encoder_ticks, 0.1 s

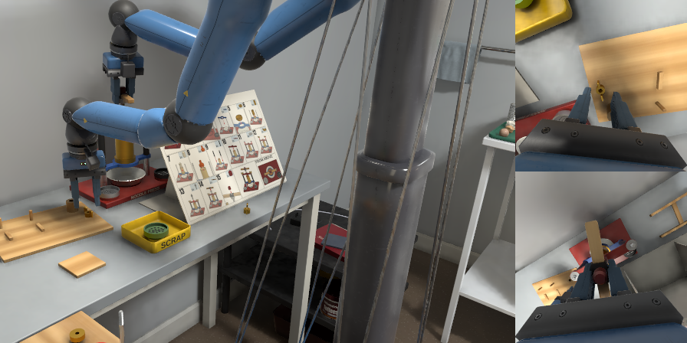R joints -32 44 63 -10 -100 -131, 628 84 264, 19 -8 -98, -34 -94 1, 27. L joints 7 17 71 0 -89 -37, 537 272 50, 0 0 -100, 50 86 0, 38. Torso joints 791. Base. Camera -467 909 595, 56 -74 -37, -78 -62 6
1683,2554,2767,1937,906,563,27,2129,2243,2860,2049,1041,1624,38,791,0,0,2048

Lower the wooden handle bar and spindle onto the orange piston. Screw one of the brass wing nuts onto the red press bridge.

1687,2546,2785,1939,900,558,0,2128,2241,2863,2049,1040,1625,38,792,0,0,2048
